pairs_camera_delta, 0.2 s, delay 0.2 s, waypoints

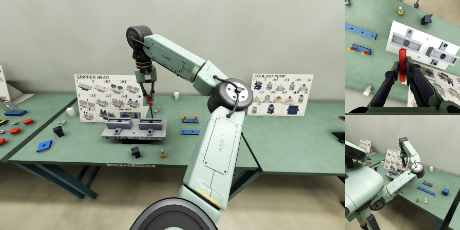R -113 -84 562, 0 76 65, -95 19 -23, 15. Base. Head 1 41. Camera 539, 0 -76 -65

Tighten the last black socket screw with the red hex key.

position x=-1 y=+2 z=+1 rotation rx=+0.1 ry=+4.1 rz=+3.5 grip=-15 | base forward=+1 left=+1 turn_left=+0.0
